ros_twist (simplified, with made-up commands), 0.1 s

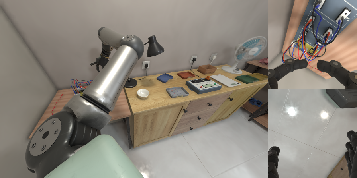R 323 -411 -5, 0 0 -100, 0 100 0, 126, tips 0 -75 145, 23 74 147, 0 74 147, -23 74 147. L 375 721 205, -34 32 -89, -9 -95 -31, 15, tips 0 17 129, 23 -103 129, 0 -16 131, -23 -103 129. Base. Head 45 38. Camera 115 61 552, 55 56 -62, 71 -71 0

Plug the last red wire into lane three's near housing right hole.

right_twist: {linear: {x: 0.000, y: 0.000, z: 0.000}, angular: {x: 0.00, y: 0.00, z: 0.00}}
right_gripper: {position: 0.126}
right_thumb: {thumb_x: 0.000, thumb_y: 0.000, thumb_z: 0.000}
right_index: {index_x: 0.000, index_y: 0.000, index_z: 0.000}
right_middle: {middle_x: 0.000, middle_y: 0.000, middle_z: 0.000}
right_ring: {ring_x: 0.000, ring_y: 0.000, ring_z: 0.000}
left_twist: {linear: {x: -0.186, y: 0.009, z: 0.106}, angular: {x: 0.20, y: -0.24, z: 1.62}}
left_gripper: {position: 0.015}
left_thumb: {thumb_x: 0.000, thumb_y: 0.000, thumb_z: 0.000}
left_index: {index_x: 0.000, index_y: 0.000, index_z: 0.000}
left_middle: {middle_x: 0.000, middle_y: 0.000, middle_z: 0.000}
left_ring: {ring_x: 0.000, ring_y: 0.000, ring_z: 0.000}
cmd_vel: {linear: {x: 0.000, y: 0.000}, angular: {z: 0.00}}
head: {pan: 0.00, tilt: 0.00}
